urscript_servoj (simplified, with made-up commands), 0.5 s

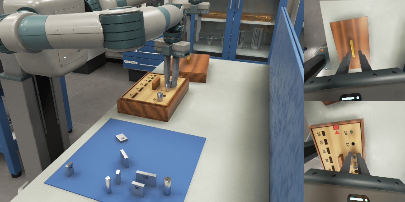R joints 98 11 -93 102 -83 87 17, 528 46 72, 0 0 -100, 96 -28 0, 21. L joints 112 65 -97 109 -77 99 -39, 531 403 163, 0 0 -100, 99 11 0, 32. Torso joints 638. Base. Camera 788 -891 484, -30 84 -45, 94 34 0
right: servoj([1.7051, 0.1990, -1.6214, 1.7839, -1.4513, 1.5184, 0.2914])
right: rq_move(214)
left: servoj([1.9503, 1.1285, -1.6923, 1.9036, -1.3460, 1.7254, -0.6779])
left: rq_move(192)
set_torso([0.638])
set_base([0.000, 0.000, 0.0000])

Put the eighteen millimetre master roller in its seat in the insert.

right: servoj([1.7833, 0.2411, -1.5559, 1.7716, -1.3579, 1.5913, 0.2472])
right: rq_move(204)
left: servoj([1.9508, 1.1279, -1.6921, 1.9041, -1.3457, 1.7258, -0.6769])
set_base([0.000, 0.000, 0.0001])
